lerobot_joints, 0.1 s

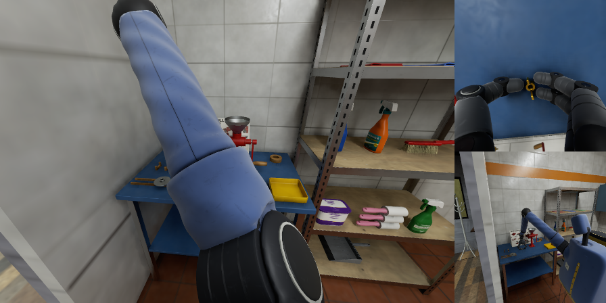R joints 138 27 119 103 29 30 136, 447 -859 4, -1 1 -100, 100 -3 -1, 18, tips 0 -23 158, 15 15 160, -15 22 160. Torso joints 505. Base. Head -75 25. Camera 78 -97 553, 23 -87 -43, -97 -26 0
{"j1.pos": 137.6, "j2.pos": 27.2, "j3.pos": 119.0, "j4.pos": 103.0, "j5.pos": 29.4, "j6.pos": 30.1, "j7.pos": 136.2, "grip.pos": 12, "thumb_x.pos": 0.0, "thumb_y.pos": -22.9, "thumb_z.pos": 158.2, "index_x.pos": 15.2, "index_y.pos": 14.6, "index_z.pos": 159.7, "middle_x.pos": -15.2, "middle_y.pos": 21.7, "middle_z.pos": 159.8, "t1.pos": 505.5, "forward.pos": 0.0, "left.pos": 0.0, "turn_left.pos": 0.0, "pan.pos": -74.9, "tilt.pos": 25.3}

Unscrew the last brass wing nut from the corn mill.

{"j1.pos": 137.6, "j2.pos": 27.2, "j3.pos": 119.0, "j4.pos": 103.0, "j5.pos": 29.4, "j6.pos": 30.1, "j7.pos": 136.2, "grip.pos": 15, "thumb_x.pos": 0.0, "thumb_y.pos": -23.7, "thumb_z.pos": 158.1, "index_x.pos": 15.2, "index_y.pos": 22.3, "index_z.pos": 159.7, "middle_x.pos": -15.2, "middle_y.pos": 22.6, "middle_z.pos": 159.7, "t1.pos": 505.5, "forward.pos": 0.0, "left.pos": 0.0, "turn_left.pos": 0.0, "pan.pos": -74.8, "tilt.pos": 25.3}
